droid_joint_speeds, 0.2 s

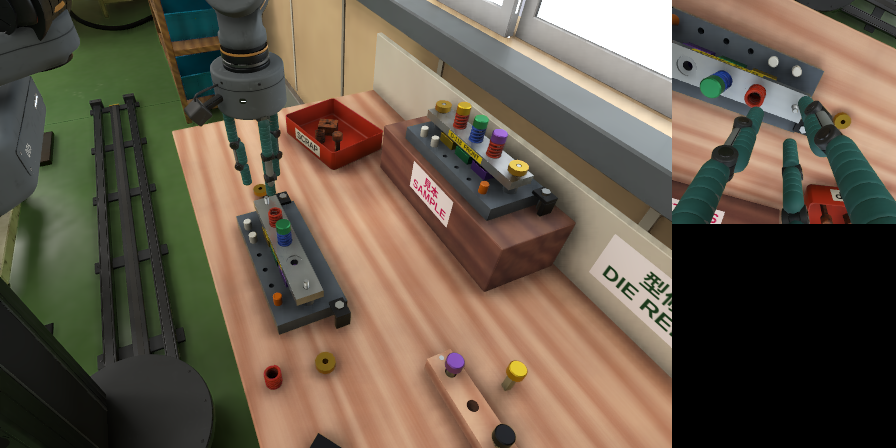R joints -30 49 31 136 -4 14 -86, 448 -9 135, 0 0 -100, -90 43 -1, 44. Torso joints 865. Base. Camera 336 -571 580, 28 65 -70, 92 -39 1

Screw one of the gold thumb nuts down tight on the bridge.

[-0.30, -0.41, 0.46, -0.03, -0.04, -0.49, -0.52, 0.66, 0.000, 0.000, 0.000, 0.00]
